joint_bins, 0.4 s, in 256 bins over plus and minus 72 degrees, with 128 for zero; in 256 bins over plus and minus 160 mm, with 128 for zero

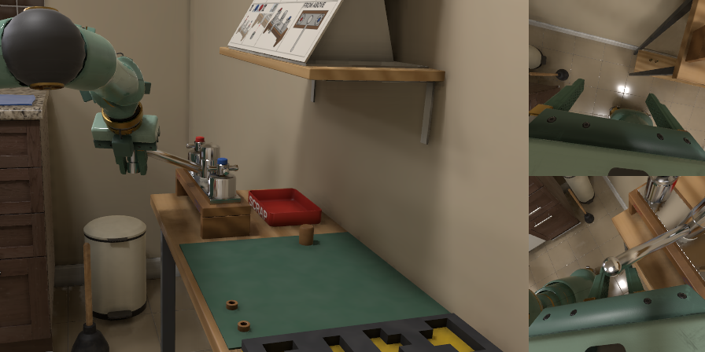R joints 118 39 -110 117 -99 48 -8, 487 -40 101, 17 54 -82, 95 -30 -1, 27. L joints 72 68 -48 129 113 -118 -87, 473 308 120, 34 0 -94, 0 -100 0, 110. Torso joints 228. Base. Camera 390 -1170 385, 30 92 -25, 95 -29 4

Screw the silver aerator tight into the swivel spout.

131 125 126 140 89 136 189 92 128 128 128 128 128 128 128 255 128 128 128 128
